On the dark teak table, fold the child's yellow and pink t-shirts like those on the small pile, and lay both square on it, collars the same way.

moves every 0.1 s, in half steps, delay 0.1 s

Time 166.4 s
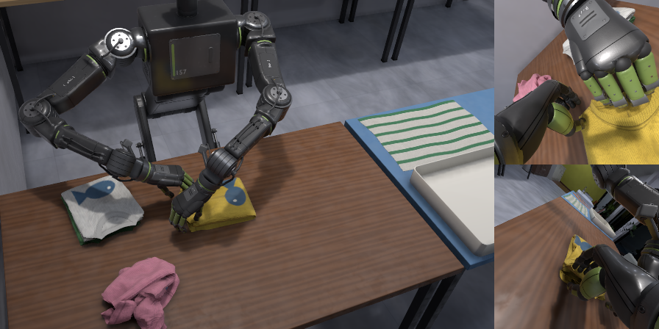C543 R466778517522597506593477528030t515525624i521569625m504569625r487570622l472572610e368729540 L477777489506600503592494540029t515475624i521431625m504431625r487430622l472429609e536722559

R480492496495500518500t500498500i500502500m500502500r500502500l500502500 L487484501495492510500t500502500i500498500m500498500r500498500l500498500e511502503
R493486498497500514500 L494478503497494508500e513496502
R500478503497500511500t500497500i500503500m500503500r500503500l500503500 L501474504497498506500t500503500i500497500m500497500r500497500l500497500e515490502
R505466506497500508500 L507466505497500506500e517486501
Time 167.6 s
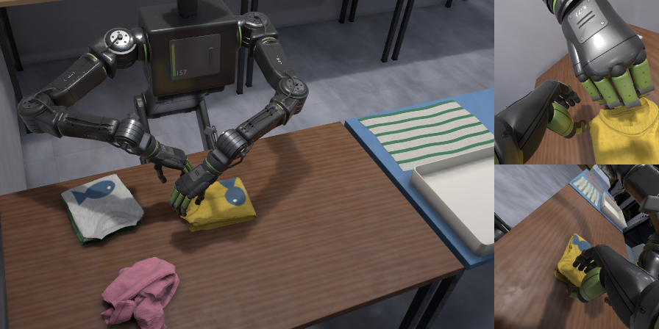C543 R464763516501600500596500529039t515520624i521574625m504574625r487574622l472576610e372721534 L477761490494600497589507545039t514480624i521426625m504426625r487426622l472424609e547716561

hold
R514498506499500501500t500499500i500501500m500501500r500501500l500501500 L512498508499500501500t501501500i500499500m500499500r500499500l500499500
R528498513498498504500t500498500i500502500m500502500r500502500l500502500 L526498514498502504500t501502500i500498500m500498500r500498500l500498500
R547498519498498507500e541500474 L544498519498504507500
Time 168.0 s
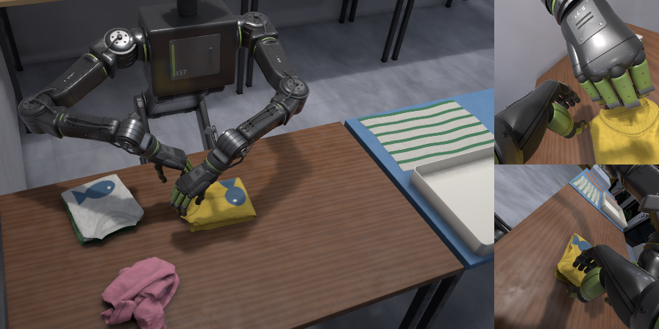C543 R465763517499600500596501529040t515519624i521574625m504574625r487575622l472577610e375722532 L479761491493600496589508545040t515481624i521425625m504426625r487425622l472423609e551717562

R560498524495498510500t500497500i500503500m500503500r500503500l500503499e554498467 L558498525495504510500t500503500i500497500m500497500r500497500l500497500
R568498527495498513500e571498462 L567500529494504511500i500498500
R572498529497498514500t500497500i500503500m500503500r500503500l500503500e580500463 L568498530495506513500t500503500i500497500m500497500r500497500l501497500
R572498526497496511500e584498467 L567498531495506513500
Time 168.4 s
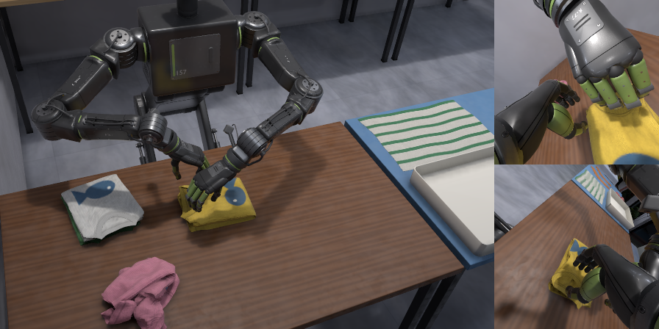C543 R479763521491600497595509530046t515517624i521577625m504578625r487578622l472580609e390721524 L491761496486599493590516541046t515483624i521423626m504422625r487422622l472420609e564722571

R571498527497496511500 L565500530495506513500t500502500
R568502527495498513500 L562502530497504511500l500499500
R568510527495498513500 L561510528498504510500
R567522526495496510500 L560522527497504508500
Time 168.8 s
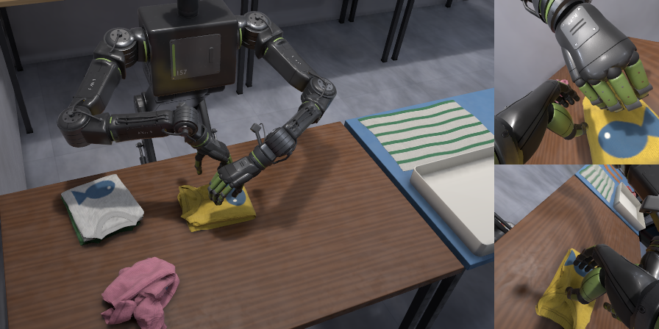C543 R492763526483598494593518532049t514515624i521579625m504579625r487579622l472581610e404720520 L503761501477597490589525537049t515485624i521421625m504421625r487421622l473419609e572726578

R564534526495496510500 L557534527497504508500
R558540522495498510500 L551540524497502508500
R550540519497498508500 L543540520498502507500e514522530
R536534516498498507500 L532534517498502504500
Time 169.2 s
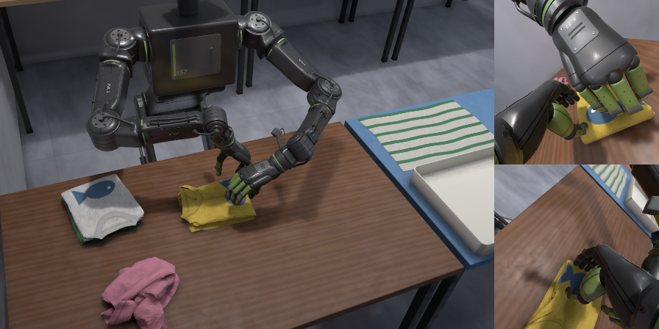C543 R507771531474596490590528533049t514515624i521579625m504579625r487579622l472581610e425723519 L517769507470595488588532534049t515485624i521421625m504421625r487421622l473418609e579733589

R522522510498498504500 L521522511498502504500
R510510505 L508510506
hold
hold
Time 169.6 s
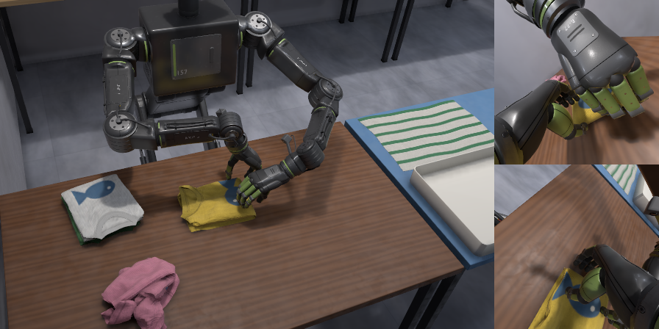C543 R512776533471595489589531534049t514515624i521579625m504579625r487579622l472581610e430724520 L521774509467594488588535533049t515485624i521421625m504421625r487421622l473418609e579735592

hold
hold
R497498500 L497498500
R494498500 L494498500
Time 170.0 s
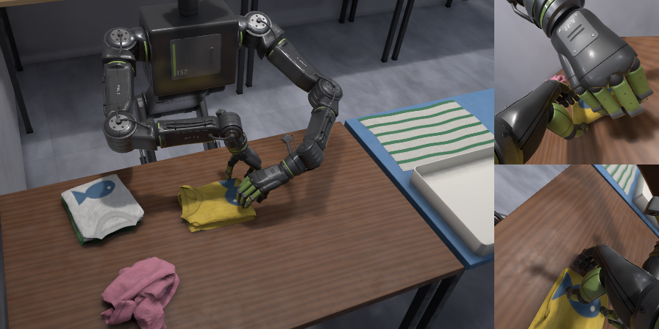C543 R512776533471595489589531534049t514515624i521579625m504579625r487579622l472581610e430724520 L521774509468594488588535533049t515485624i521421625m504421625r487421622l473418609e579735592

hold
hold
hold
R500498500500506500500 L500498500500504500500
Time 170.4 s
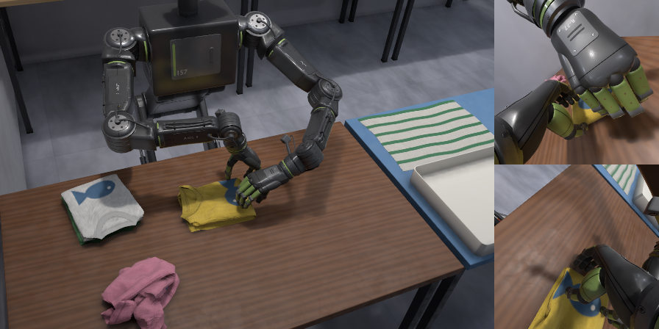C543 R511776533471595489589531534049t514515624i521579625m504579625r487579622l472581610e429724520 L521774509468594488588535533049t515485624i521421625m504421625r487421622l473418609e579735591

R503498497500510500500 L500498497500510500500
R504498496500516500500 L500498497500516500500
R504500496500522500500 L500500497499522499500
R506502497500526500500 L500504494499526499500
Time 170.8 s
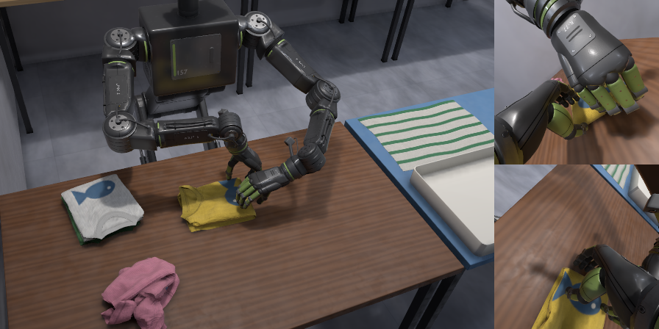C543 R512776532470595493592531523049t514515624i521579625m504579625r487579622l472581610e430724520 L521774508466594491591535523049t515485624i521421625m504421625r487421622l473418609e576735587

R504504499500528500500 L500506494500528500500
R503506497500528500500 L500506497501528499500
R501508499500526500500e500500500 L499508499501526499500
R499514501500516500500 L499512499500516500500
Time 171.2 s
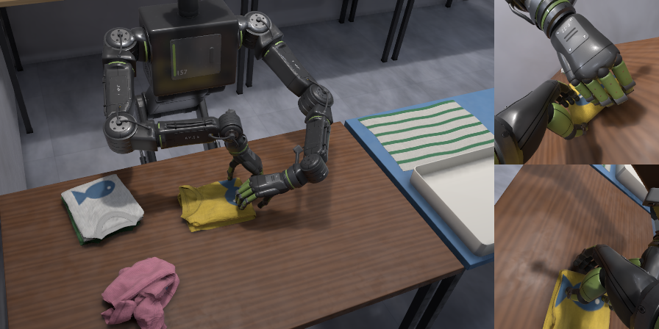C543 R513777532469595499595531506049t514515624i521579625m504579625r487579622l472581610e430725521 L521776508466594498594534506049t515485624i521421625m504421625r487421622l473418609e570734581

R499516501 L499516501
R499516501 L498516504
R499512501 L499512501
R499506501 L499506501
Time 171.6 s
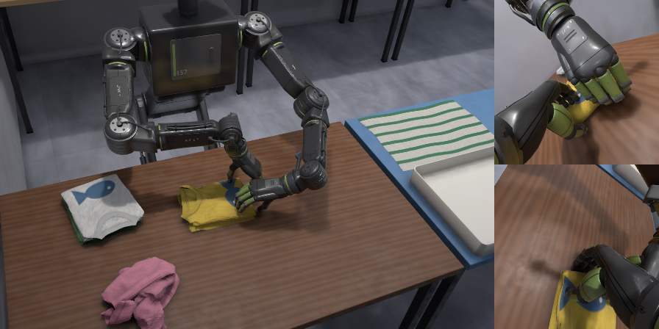C543 R513781532469595500595531501049t514515624i521579625m504579625r487579622l472581610e430727521 L521780508465594500594535501049t515485624i521421626m504421625r487421622l473418609e566735578

hold
hold
R497498503499500501500t501501500r500496500l500495500 L496498501499500501500t500499500i500501500r500504500l500505500
R496500501498500504500t501506500i500497500m500498500r500494500l500494500 L496498501500500503500t500494500i500503500m500501500r500506500l500506500
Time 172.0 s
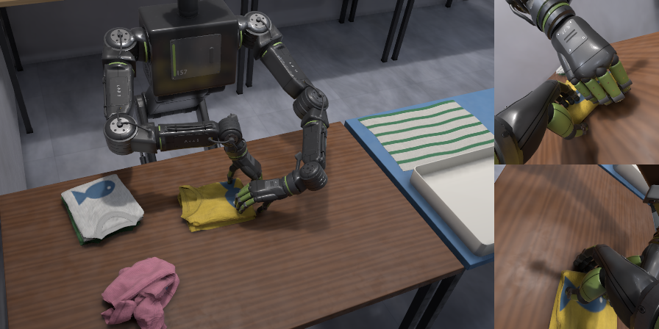C543 R513781532469595500595531501049t514515624i521579625m504579625r487579622l472581610e430727521 L521780508465594499594535501049t515485624i521421626m504421625r487421622l473418609e566735578

R493500501500500506500t500504500i500495500m500495500r500496500l500497500 L493500501500500506500t501490499i500505499m500503499
R493498501500500506500t500503500i500498500m500499500r500497500l500498500 L493500501500500506500t501490499i500505499l500503500
R493498501500500506500t500508499i500496500m500497500r500497500l500497500 L493500501500500506500t501488498i500507499m500505499r500503500l500503500
R494498503500500506500t501514498i499494499m500497499r500496500 L494498503500500506500t499500501i500503501m500503501r500504500l500504500
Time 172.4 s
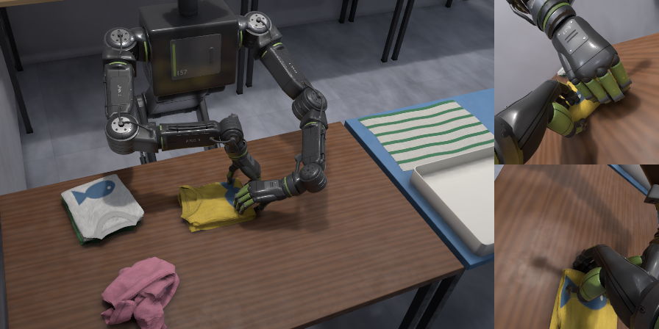C543 R512782532464593499593536501041t515520624i521575625m504576625r487574622l472576610e431726521 L520780507461592499592539501034t516474623i521427625m504424624r487427622l473425609e565736578

R494500503500500506500t501514498i499493499m500496499l501497500 L494500503500500506500t499501501i500503501m500503501
R494500500501500504500t501511498i500493499m500495499r500496500l501496500 L494500503500500506500t499501502i500503501m500503501r500505500l500505500
R494500500501500504500t500507499i500495500m500495500r500496499l500496500 L493500501500500506500i500505500m500505500
R493500501500500506500t500505499i500495500m500495500r500496499l500496500 L493500501t500498500m500505500
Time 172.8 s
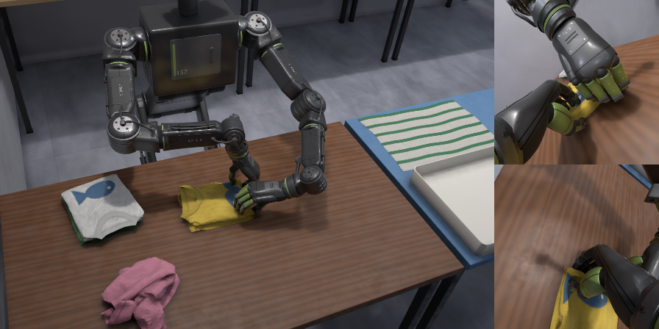C543 R511782532461592500592539501019t516535622i521567624m504571624r487569622l473571610e432726521 L519781507457590499590543501029t515474625i521431626m504429625r487432622l472430609e564738578

Rt500504499i500496500m500496500r500496500l500496500 L494500503500500503500m500505500
Rt500504499i500495499m500496499r500495500l500495500 Lt500494499i500504499m500501500r500504500l500504500
Rt500504499m500496499 Lt501489497i500506498m500501499
Rt500503500m500497500r500496500l500497500 Lt501487497i500507498m500501499
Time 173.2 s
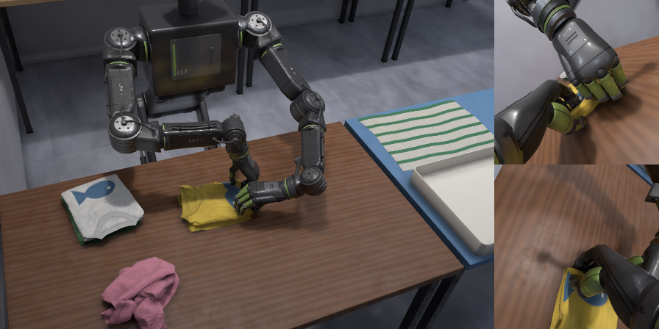C543 R510782532459591500591541501012t516537621i521563624m504566624r487565622l472566610e432725521 L518781508456590499590544501022t515471624i521434625m504432625r487435622l472433609e564738578

Rt500501500i500499500 Lt500492498i500505499r500502500l500502500
Rt500499501l500498500 Lt500498500i500502500
Rt500498501r500498500l500498500 Lt499502501l500502500
Rt500497501i500500501 Lr500501500
R499498501500500503500t500503499i500498500m500498500l500498500 L497498500t500497499i500504499m500502500r500502500
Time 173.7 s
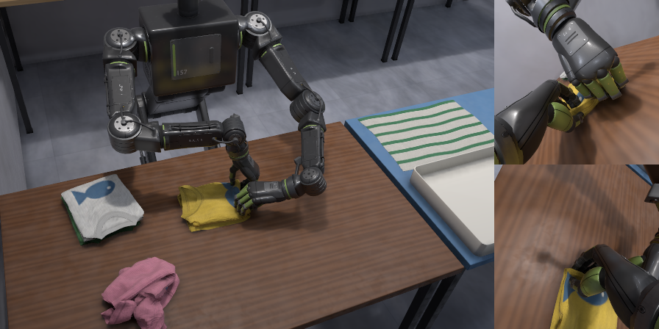C543 R510782532459591500591541501012t515536623i521562624m504564624r487562622l472563610e432725521 L518781508456590499590544501013t516463623i521438624m504433624r487438622l472436609e564738578

R496500501t501507498i500496499r501498500 L496498501500500503500t500494498i500505499l500501500
R496500501500500506500m500497500 L496500501500500506500m500502500
R496500501500500506500i500496499l501499500 L496500501t500495499m500502500l500501500
R497500503500500506500t501505499 L496500501500500503500i500504499r500501499
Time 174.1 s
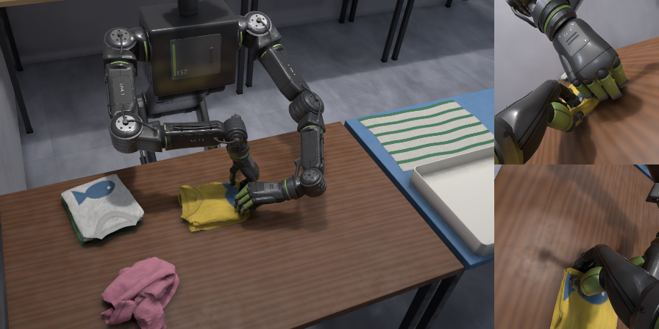C543 R510782532456590499590544501008t516538622i521561624m504562625r488560622l472562610e434725521 L518781507453589499589547501008t516461622i521439624m504435624r487439622l472438609e563739577

R496500504500500506500r500498500l500498499 L496500501500500506500t500495499l500501500
R496500501500500506500t501506498i500496499m500498499 L494500503i500505499m500502500r500502500l500502500
R496500501500500506500 L494500503500500503500
R497500503l500499500 L496500501500500503500t500495499i499506499r500502500
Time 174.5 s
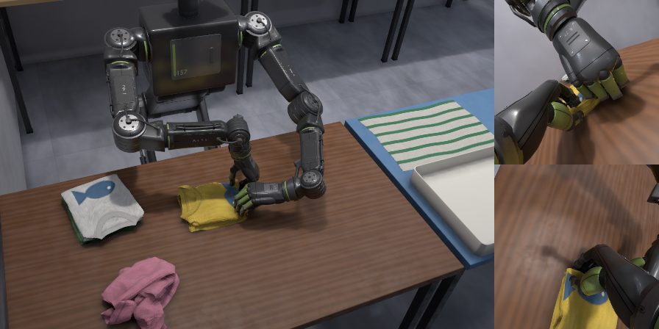C543 R509782532452588499588548501006t515539622i521560624m504561624r488559622l472560609e436724522 L517781507451587499587549501007t516460622i521440625m504437625r487440622l472439609e562740577

Lt500494498l500501500
Li499506498m500502499r500502500
L499498501i500507498l500501500
hold
hold
Lm500501500
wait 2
R496492501 L496490501r500501499
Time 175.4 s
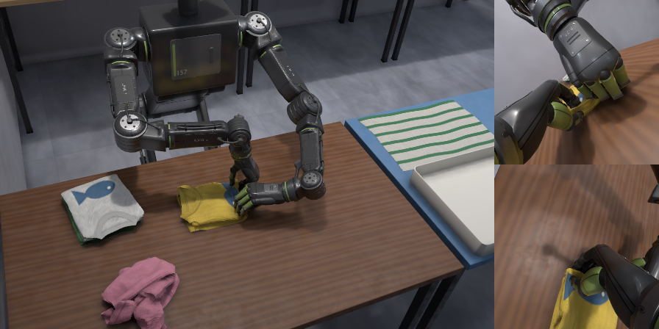C543 R509783532452588499588548501006t515539622i521560624m504561624r488559622l472560609e436724522 L517781507450587499587550501006t516460622i521440625m504438624r487442622l472441609e562740577

R494482500 L496482501t500493498
R493470498 L494470500e509484498
R492460500 L492460500l501501500
R487454498 L487454498m500502500r500501500
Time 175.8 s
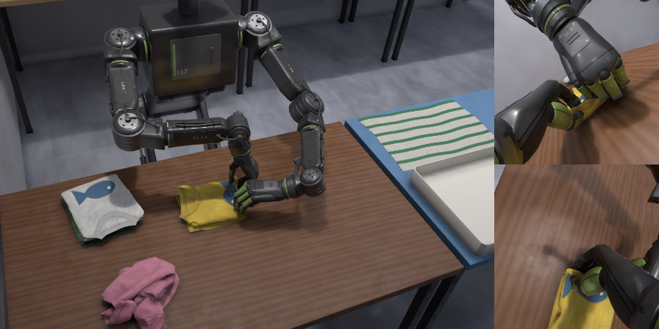C543 R508778531452588499588548501006t515539622i521560624m504561624r488559622l472560609e435723521 L516777507450587499587550501005t516460623i521440625m504438624r487443621l472441609e563738577

R485452498 L486452497
R482452495 L483452496500500497500i499507498r500502500l500501500
R482452495 L480452496
R478454493 L478452493t500493498
